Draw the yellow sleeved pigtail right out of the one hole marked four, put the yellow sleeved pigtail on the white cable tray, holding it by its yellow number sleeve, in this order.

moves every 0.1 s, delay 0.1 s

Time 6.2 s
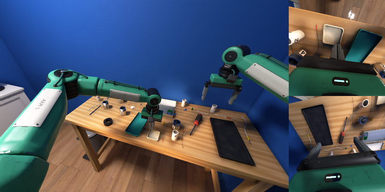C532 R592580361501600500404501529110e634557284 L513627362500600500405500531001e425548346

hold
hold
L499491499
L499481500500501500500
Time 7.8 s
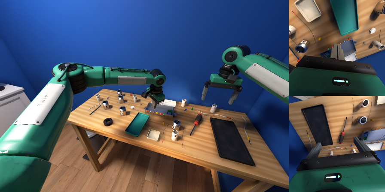C532 R592580361501600500404501529110e634557284 L518608389498599515445486582001e433542346

L506500532505518501500e514505502
L506500532505518501500e515505502
L506500533505519502500
L506500532505519502500
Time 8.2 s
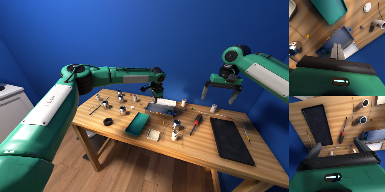C532 R592579361501600500404501529110e634557284 L520608404500598522470479593001e439544347

L506500532505518502500
L507500533505518501500
L507500533505518501500
L506500532505518502500
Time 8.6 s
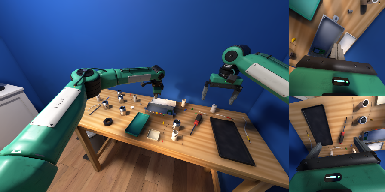C532 R592579361501600500404501529110e634557284 L523609419504596527497473596001e445548348

L506501532505518502500e526512500
L507504531504518502500e530514498
L507511528504514501500e531519498
L506519524503510500500
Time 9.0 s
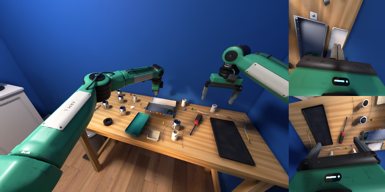C532 R592579361501600500404501529110e634557284 L526610433509595531523468592001e455553348

L504520516502505500500
L502517508
L501509502
hold
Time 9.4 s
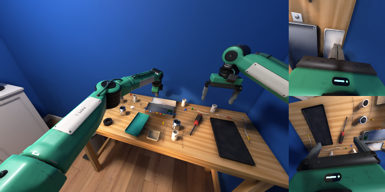C532 R592579361501600500404501529110e634557284 L528619439511594532529466590001e466561347

L499499498
hold
hold
hold
